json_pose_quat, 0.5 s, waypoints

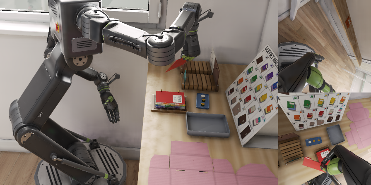R 421 -289 1003, -3 61 -79, 12 -78 -61, 0, tips 15 39 125, 17 50 125, 6 45 63, -10 43 56, -22 41 51. L 175 -24 607, -40 -91 -8, -52 16 84, 96, tips 15 12 123, 21 -106 124, 4 -106 125, -13 -107 122, -28 -104 102. Base. Camera -338 -1427 1616, 37 78 -51, 91 -41 3
{"right": {"position": [0.421, -0.289, 1.003], "rotation": [0.322, -0.945, -0.062, -0.004], "gripper": 0.000, "thumb": [0.015, 0.039, 0.125], "index": [0.017, 0.050, 0.125], "middle": [0.006, 0.045, 0.063], "ring": [-0.010, 0.043, 0.056], "little": [-0.022, 0.041, 0.051]}, "left": {"position": [0.175, -0.024, 0.607], "rotation": [0.677, 0.648, -0.346, 0.054], "gripper": 0.096, "thumb": [0.015, 0.012, 0.123], "index": [0.021, -0.106, 0.124], "middle": [0.004, -0.106, 0.125], "ring": [-0.013, -0.107, 0.122], "little": [-0.028, -0.104, 0.102]}, "base": [0.000, 0.000, 0.000]}

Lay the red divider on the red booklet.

{"right": {"position": [0.354, -0.344, 0.962], "rotation": [0.482, -0.860, 0.156, -0.066], "thumb": [0.018, 0.052, 0.120], "index": [0.018, 0.044, 0.122], "middle": [0.006, 0.044, 0.063], "little": [-0.021, 0.041, 0.052]}, "left": {"position": [0.175, -0.023, 0.607]}}
